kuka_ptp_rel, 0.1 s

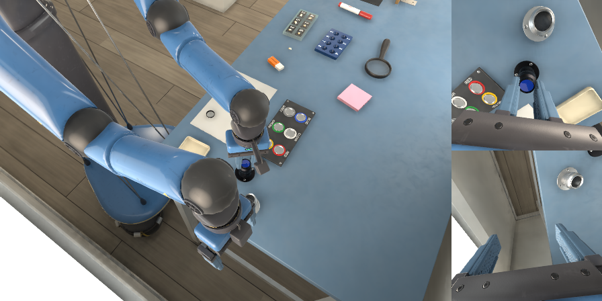R joints 8 44 75 0 -109 4, 685 -299 168, 16 -2 -99, 21 98 1, 94. L joints -29 48 48 0 -96 152, 618 -82 68, 0 0 -100, -84 -54 1, 26. Torso joints 704. Camera 749 -426 767, -24 44 -87, 90 44 -3

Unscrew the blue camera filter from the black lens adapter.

L: PTP_REL {A1 0.00, A2 -0.04, A3 -0.09, A4 0.01, A5 0.14, A6 2.14}
L: GRIP(41.4)
